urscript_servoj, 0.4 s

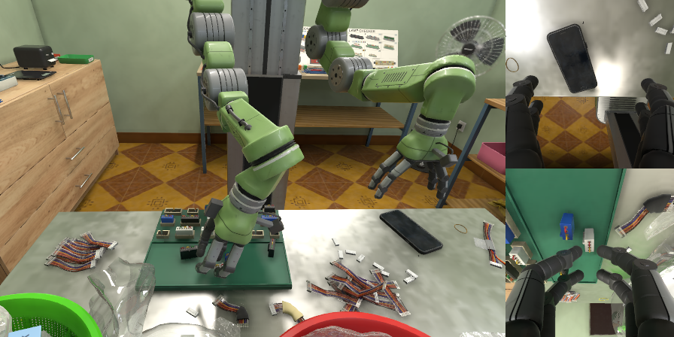R joints -16 40 1 54 114 122 147, 620 -149 57, 3 -41 -91, 100 8 0, 18, tips 18 -16 146, 18 17 147, -18 17 147, -18 -16 146. L joints 15 -22 78 51 128 137 -157, 467 302 117, 0 0 -100, 0 -100 0, 126, tips 18 74 147, 18 -74 147, -18 -74 147, -18 74 147. Torso joints 697. Base. Camera 998 -104 490, -85 6 -51, 5 100 4
servoj([-0.2771, 0.6978, 0.0106, 0.9378, 1.9843, 2.1342, 2.5585]) # right
rq_move(220) # right
set_thumb([0.018, -0.016, 0.146]) # right
set_index([0.018, 0.017, 0.147]) # right
set_middle([-0.018, 0.017, 0.147]) # right
set_ring([-0.018, -0.016, 0.146]) # right
servoj([0.2638, -0.3837, 1.3604, 0.8962, 2.2396, 2.3884, -2.7364]) # left
rq_move(0) # left
set_thumb([0.018, 0.074, 0.147]) # left
set_index([0.018, -0.074, 0.147]) # left
set_middle([-0.018, -0.074, 0.147]) # left
set_ring([-0.018, 0.074, 0.147]) # left
set_torso([0.697])
set_base([0.000, 0.000, 0.0000])

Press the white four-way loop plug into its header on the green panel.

servoj([-0.2775, 0.7060, -0.0048, 0.9218, 2.0071, 2.0989, 2.5902]) # right
rq_move(240) # right
set_thumb([0.018, -0.011, 0.146]) # right
set_index([0.018, 0.012, 0.147]) # right
set_middle([-0.018, 0.012, 0.147]) # right
set_ring([-0.018, -0.012, 0.146]) # right
set_base([0.000, 0.000, 0.0001])
